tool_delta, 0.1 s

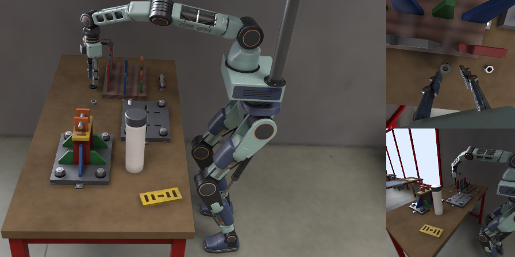R -356 1029 1852, 0 100 1, 45 0 -89, 54. Base. Camera 1839, 6 56 82, 99 -10 0

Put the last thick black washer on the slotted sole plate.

R498478511500499503500 B500500500
